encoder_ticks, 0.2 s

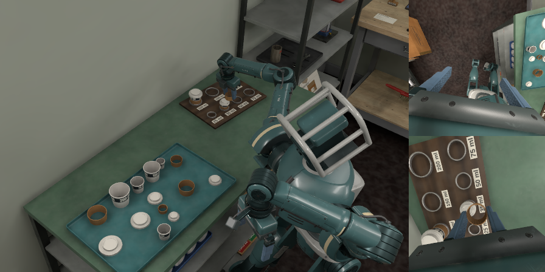R joints 71 137 -91 75 -85 82 -80, -76 -745 115, -20 -7 -98, -33 95 0, 43. L joints 156 31 -121 85 -37 105 -134, 377 176 428, 0 0 -100, 0 -100 0, 110. Torso joints 368. Base. Camera 820 736 1422, -34 -66 -67, -90 44 2
2858,3602,1015,2899,1076,2985,1133,43,3827,2396,674,3015,1624,3245,522,110,368,0,0,2048

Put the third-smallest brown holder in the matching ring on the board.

2891,3559,972,2739,1081,2966,1003,43,3827,2395,674,3013,1625,3246,521,110,368,0,0,2048
